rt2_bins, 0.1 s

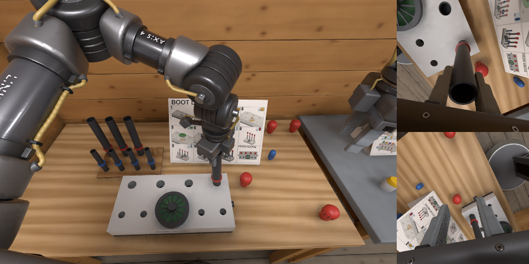R 409 -269 426, 1 0 -100, -99 14 -1, 40. L 436 0 267, 10 -7 -99, 87 -48 13, 31. Base. Camera 129 12 697, 68 10 -73, 14 -99 0

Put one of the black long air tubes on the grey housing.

0 128 128 128 128 128 128 161 132 125 127 131 132 128 255 128 128 128
